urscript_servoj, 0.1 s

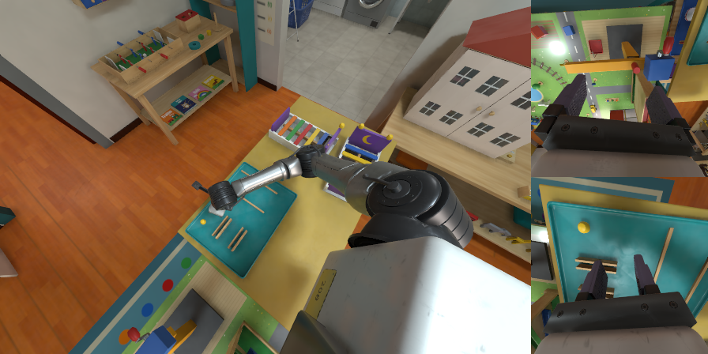R joints 33 32 -60 110 -149 85 46, 456 -120 110, 29 8 -95, 26 -97 0, 44. L joints 12 78 -10 134 -99 94 29, 349 383 329, 8 -5 -100, -28 -96 2, 94. Torso joints 428. Base. Head -57 64. Camera 193 -51 795, 24 -36 -90, -84 -55 0
servoj([0.5718, 0.5598, -1.0538, 1.9180, -2.5931, 1.4897, 0.8091]) # right
rq_move(137) # right
servoj([0.2028, 1.3584, -0.1699, 2.3374, -1.7235, 1.6484, 0.5078]) # left
rq_move(0) # left
set_torso([0.428])
set_base([0.000, 0.000, 0.0000])
set_head([-0.9926, 1.1246])

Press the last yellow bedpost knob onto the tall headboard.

servoj([0.6083, 0.4547, -1.0988, 1.8048, -2.6259, 1.4388, 0.7488]) # right
servoj([0.2003, 1.3595, -0.1683, 2.3377, -1.7223, 1.6460, 0.5078]) # left
set_base([0.000, 0.000, -0.0002])
set_head([-0.9907, 1.1247])
